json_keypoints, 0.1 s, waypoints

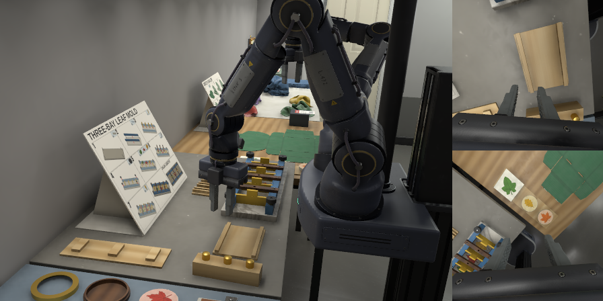R 242 -562 312, 0 0 -100, -71 -71 0, 57. L 361 189 103, 0 -1 -100, -94 35 0, 32. Base. Camera 187 1147 570, 16 -94 -31, -98 -18 3
{"right": {"points": [242.1, -561.7, 432.0, 269.2, -534.8, 311.9, 214.8, -589.1, 312.1]}, "left": {"points": [360.7, 189.5, 223.3, 336.5, 197.5, 103.2, 385.2, 179.6, 103.4]}, "base": [0.0, 0.0, 0.000]}

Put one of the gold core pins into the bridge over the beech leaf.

{"right": {"points": [242.2, -561.1, 432.2, 268.9, -534.0, 312.1, 215.1, -589.0, 312.4]}, "left": {"points": [367.6, 277.0, 221.0, 342.0, 280.1, 100.9, 393.6, 274.2, 101.0]}, "base": [0.0, -0.2, 0.000]}
